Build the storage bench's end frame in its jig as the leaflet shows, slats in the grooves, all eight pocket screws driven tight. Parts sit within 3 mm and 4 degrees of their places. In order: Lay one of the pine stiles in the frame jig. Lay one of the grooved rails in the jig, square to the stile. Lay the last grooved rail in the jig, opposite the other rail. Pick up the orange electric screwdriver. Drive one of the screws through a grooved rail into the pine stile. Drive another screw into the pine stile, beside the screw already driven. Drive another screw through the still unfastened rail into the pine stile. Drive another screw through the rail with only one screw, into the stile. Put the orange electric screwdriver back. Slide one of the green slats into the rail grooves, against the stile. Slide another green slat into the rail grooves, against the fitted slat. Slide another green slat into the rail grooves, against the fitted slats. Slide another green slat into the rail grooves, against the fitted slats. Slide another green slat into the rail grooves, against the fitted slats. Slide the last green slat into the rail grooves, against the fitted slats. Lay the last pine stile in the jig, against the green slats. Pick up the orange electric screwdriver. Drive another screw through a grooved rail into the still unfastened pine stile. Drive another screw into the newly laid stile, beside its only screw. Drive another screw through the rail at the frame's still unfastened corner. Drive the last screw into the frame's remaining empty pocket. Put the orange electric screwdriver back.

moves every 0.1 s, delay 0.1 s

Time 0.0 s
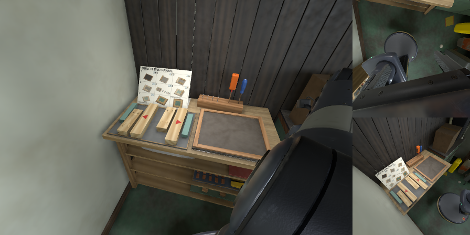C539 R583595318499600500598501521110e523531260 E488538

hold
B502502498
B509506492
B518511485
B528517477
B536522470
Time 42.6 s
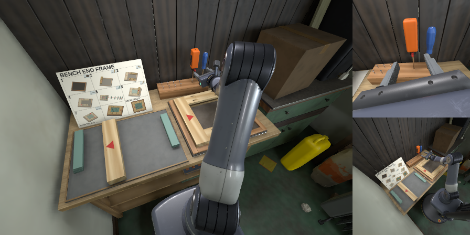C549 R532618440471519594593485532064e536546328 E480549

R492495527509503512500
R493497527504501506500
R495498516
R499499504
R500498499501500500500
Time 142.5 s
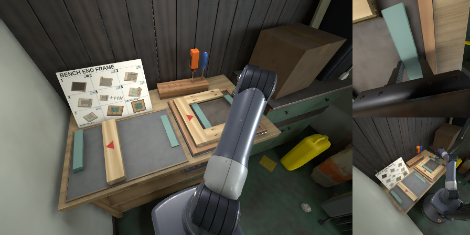C549 R588662413499600500592501540038e556570343 E480549

hold
hold
R499499499
hold
R499498499
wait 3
R494500497
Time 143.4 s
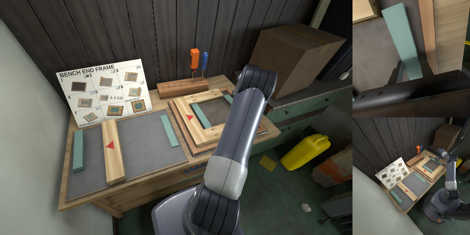C549 R588662413499600500592501540038e556570343 E480549

R488500496500501500500
R489499499
R494499502
R498499502
R497499501501502501500
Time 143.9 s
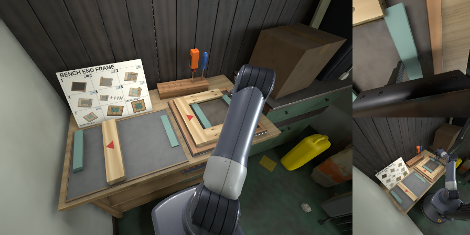C549 R584662413499600499592501539038e554568343 E480549

R494499499501504500500
R491499497501505500500
R483499494
R475498490
R465498487500500500500
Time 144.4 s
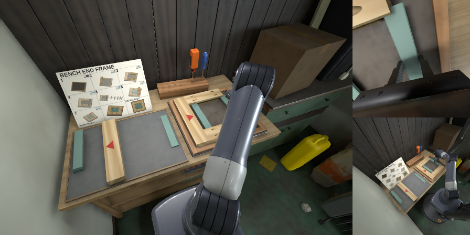C549 R579662410499600500594501534038e552565341 E480549

R460499485
R458499485
R458499484
R459499484
R461499485
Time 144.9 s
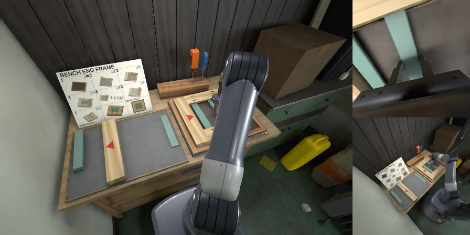C549 R557662402499600500594501534038e542555336 E480549

R467499487
R475499490
R481499493
R486499495500500500510
R493499496500500500509
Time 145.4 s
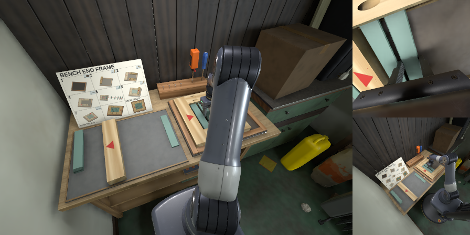C549 R543662397499600500594501534040e534550333 E480549

hold
R500500499
hold
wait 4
R501500500
hold
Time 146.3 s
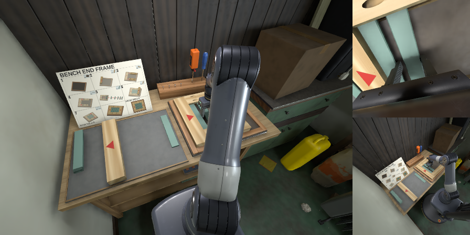C549 R541662396499600500594501534047e533549332 E480549

hold
hold
R500485499
R498470498500500500503
R490465493
R479468486
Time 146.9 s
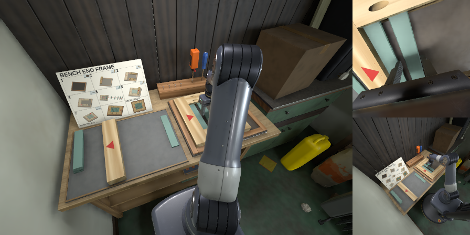C549 R541656396499600500594501534049e532547329 E480549

R465476477
R453486471
R448493468
R446495466
R447499466
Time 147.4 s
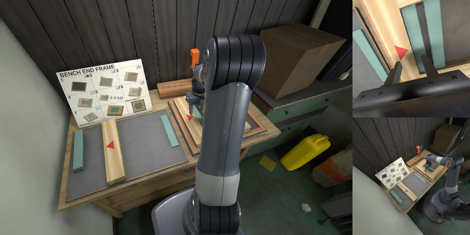C549 R521645384500600500594500534050e523537315 E480549

R447502466
R453508470
R460513475
R475521484
R489525492
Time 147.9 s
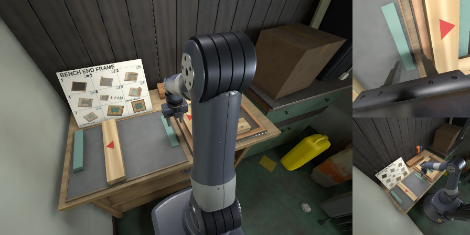C549 R495648367500600500594500534050e514534306 E480549

R497517497
hold
hold
hold
hold
R498507508
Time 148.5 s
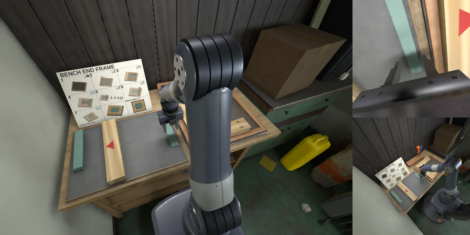C549 R492655364500600500594500534050e511536310 E480549

R495514515
R493520519
R493522519
R496522512
R499519504
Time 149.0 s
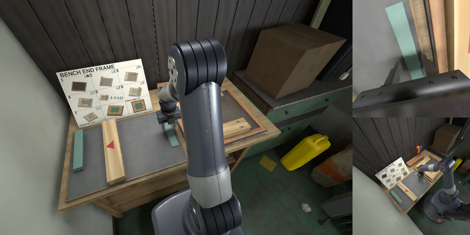C549 R489663372500600499594500534050e508542320 E480549

R500511500
hold
R501502499500500500460
R501502499500500501460
R500502499500500501460
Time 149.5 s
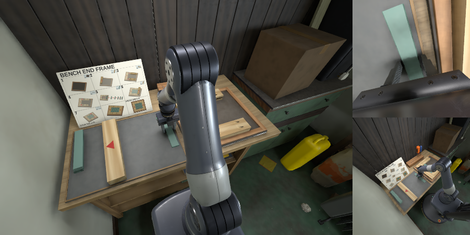C549 R489668374501600500594499534049e506544323 E480549

R498502498500500501460
hold
hold
hold
hold
R500489498
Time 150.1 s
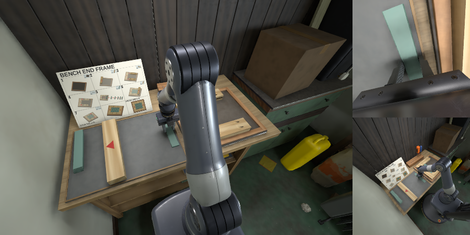C549 R489668374500600500594500534038e506544323 E480549

R501476499
R506464501
R513461504
R527469510500499500500
R541482515
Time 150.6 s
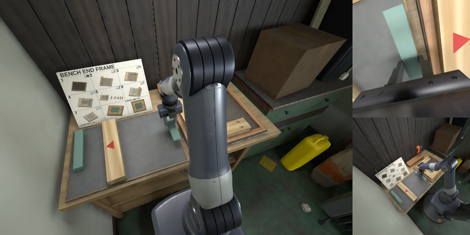C549 R492653375499600500594500534038e511539316 E480549

R551490519
R555492521500499499500
R556494521
R557495521500499500500
R556496521500499500500
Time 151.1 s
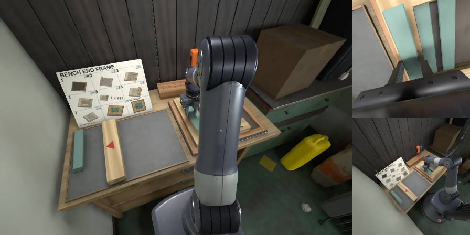C549 R520648386499600500593501536038e522539318 E480549

R557497521
R556498521501499499500
R555499521
R556500521500499499500
R555501521500499500500
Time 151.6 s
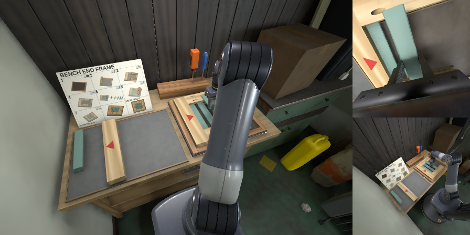C549 R551647398499600500593501537038e535545326 E480549

R555502521
R556504521501499499500
R554505520
R549506519501499500500
R537514514
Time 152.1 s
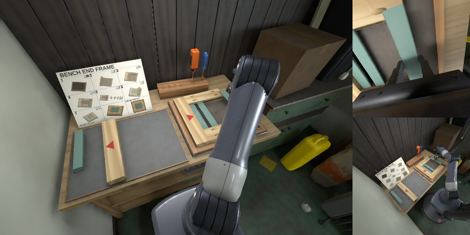C549 R581649410499600500592501539038e549558336 E480549

R521523508
R507526503500500499500
R499525499
R496515498
R498504499
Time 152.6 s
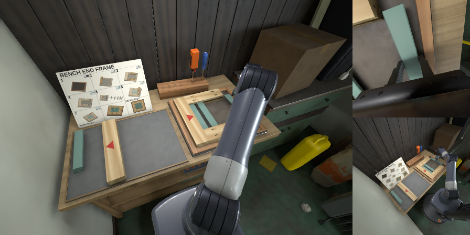C549 R588661413499600500592501540038e556569343 E480549

R499499499
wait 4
R499498499
hold
R499499499
hold
hold
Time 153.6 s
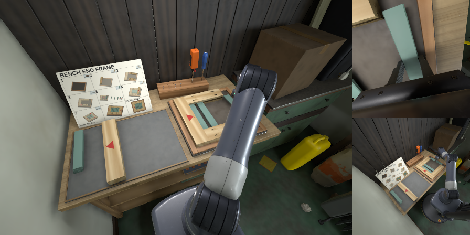C549 R588661413499600500592501540038e556569343 E480549

R494499496
R488499495
R490498499
R495499503
R497499502
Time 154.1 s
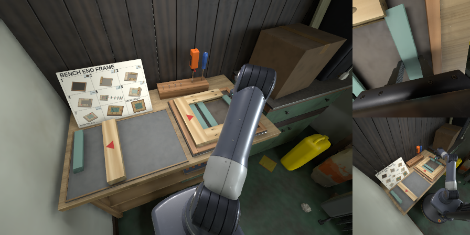C549 R584661413499600500592501540038e554567342 E480549

R497499501501502500500
R494499499501504500500
R491499497501505500500
R483499493
R474499490
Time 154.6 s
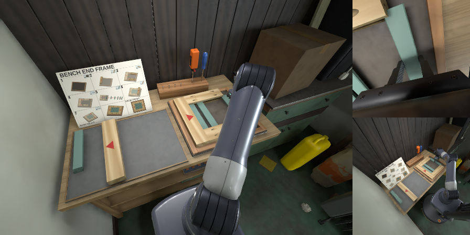C549 R581662412499600500594500534038e553566342 E480549

R466499487500500501500
R461499485
R459499485
R461499485
R468499488
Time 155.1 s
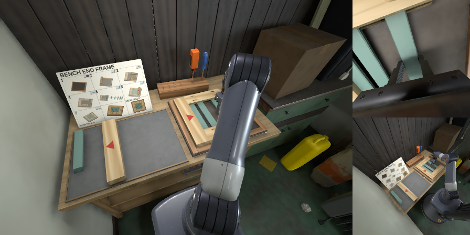C549 R562661404499600501594501534038e544557337 E480549

R475499490
R481499492
R486499494500500500510
R493499497500500500509
hold
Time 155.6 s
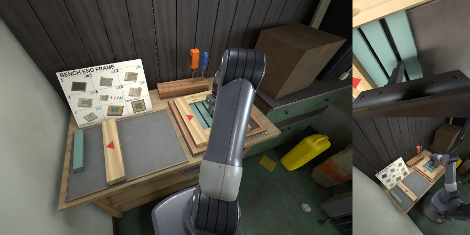C549 R551661400499600501594501534043e538552334 E480549

hold
hold
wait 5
R500486499
R499472499500500500503
R490467496
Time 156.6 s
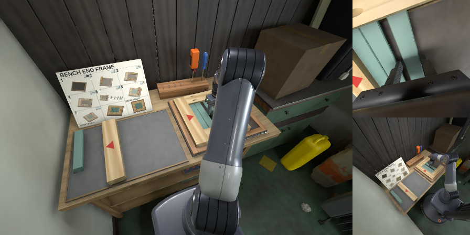C549 R551659400499600500594501534047e537551333 E480549

R479470491
R464480485
R451490480
R444495478
R443496478
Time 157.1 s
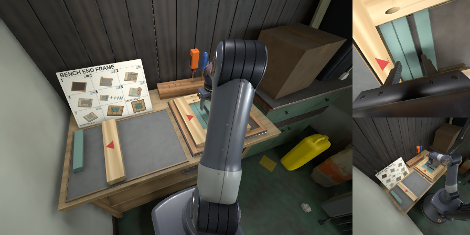C549 R536647394499600500594501534050e529542323 E480549

R443496478500499500500
R442495477
R442495477
R444496478
R444497478
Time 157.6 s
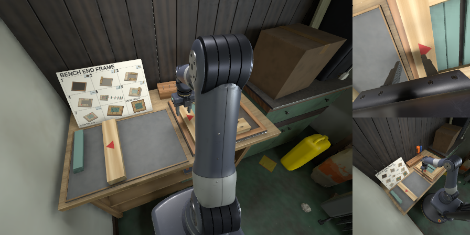C549 R504644382500600501594500535050e517537314 E480549

R442497478500499501500
R442498478
R442498478
R443499477
R442499477
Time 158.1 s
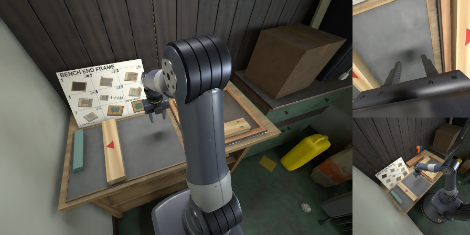C549 R473643370500600501593500536050e505536308 E480549

R443500478499499501500
R444501479
R444501479
R443501478
R443502477
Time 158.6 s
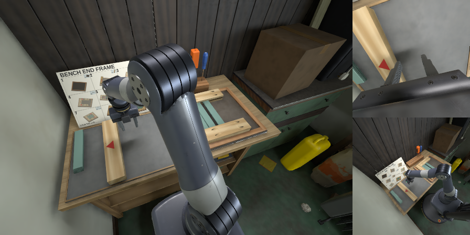C549 R442644357500600500593500537050e491540306 E480549

R443502478
R443502478500499500500
R443502478
R444502478
R446503479
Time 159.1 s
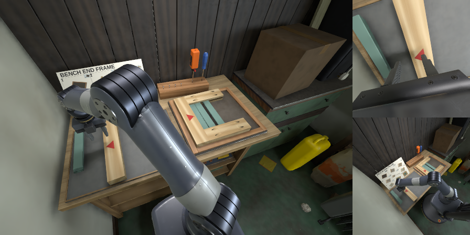C549 R410645345501600500593499537050e474549305 E480549

R450507480
R459512483499499501500
R474519490
R490523496500500501500
R498515499
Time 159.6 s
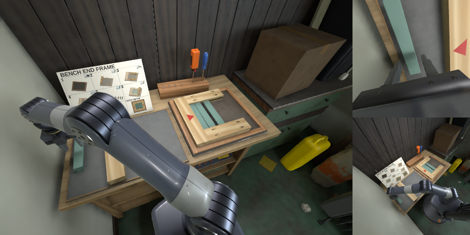C549 R386651336501600499592499538050e458564303 E480549

hold
R501499500
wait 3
R502499500
hold
R502498500
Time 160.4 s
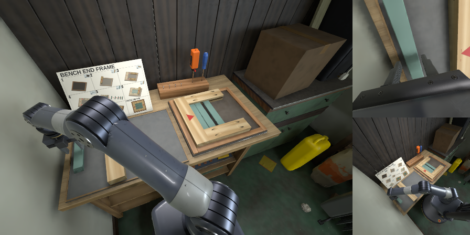C549 R385655335500600499592500538050e457566303 E480549

hold
hold
hold
R498503506
R495506513
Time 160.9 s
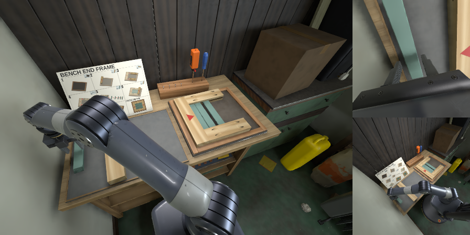C549 R385655336500600499592500538050e457566303 E480549

R495510515
R495512514
R497515509
R500514503
R501508500
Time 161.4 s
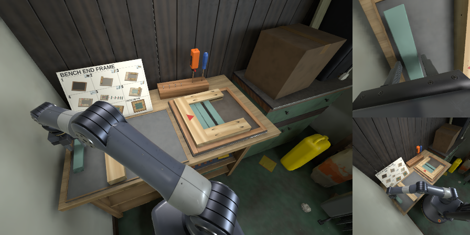C549 R382662342500600499592500538050e453574308 E480549

hold
hold
R501499499500500500460
R501499499500500500460
R501499500500500500460
R501498500500500500460
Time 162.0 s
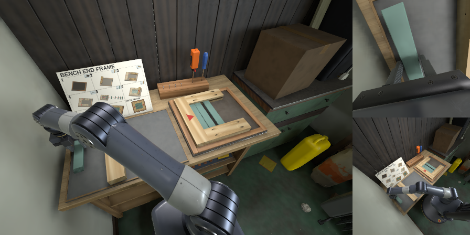C549 R382663342501600499592500538041e453575308 E480549

hold
R501499499
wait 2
R502485500
R506471501
R519469505
